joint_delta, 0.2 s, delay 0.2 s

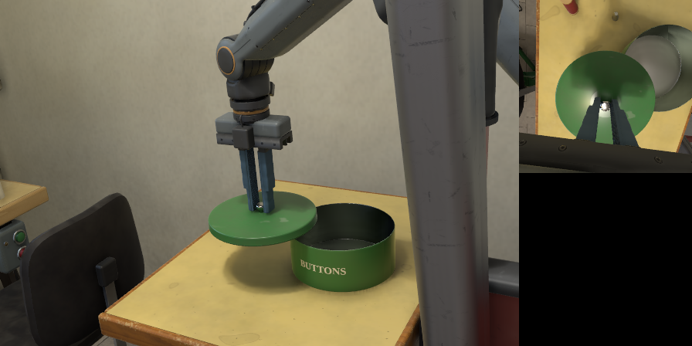R joints -70 39 82 0 59 71, 311 633 144, 0 -1 -100, 0 -100 1, 20. Torso joints 493. Camera -600 71 629, 79 49 -37, 49 -87 -9

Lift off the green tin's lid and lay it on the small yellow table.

R451592390503516547480
